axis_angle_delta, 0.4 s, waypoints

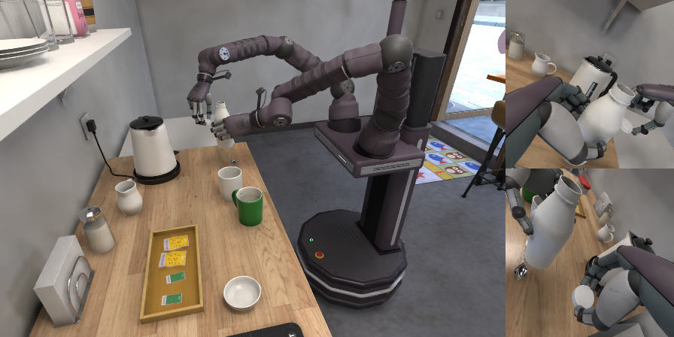R 746 -32 163, 0 0 -100, 58 81 0, 31, tips 15 16 139, 24 62 141, 7 63 140, -9 36 58, -23 36 52. L 679 87 183, 31 -85 -42, -94 -34 0, 52, tips 15 -12 139, 20 -78 141, 4 -78 140, -12 -74 136, -28 -77 121. Camera 776 1148 611, -16 -85 -51, -98 20 -3

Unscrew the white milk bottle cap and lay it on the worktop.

right position: 0.2 -0.1 -9.5; rotation: -0.01 0.00 -1.00 7.9; gripper: 1.6; thumb: 0.3 3.5 -1.0; index: -0.3 -2.0 -0.8; middle: -0.1 -1.8 -0.8; ring: 0.0 -0.1 0.0; little: -0.1 -0.1 0.0
left position: -0.7 11.2 3.9; rotation: 0.48 0.27 0.83 7.7; gripper: 3.6; thumb: 0.2 -3.0 -0.7; index: -0.1 2.0 -0.4; middle: 0.0 1.1 -0.3; ring: 0.0 0.3 -0.1; little: 0.0 0.0 0.0
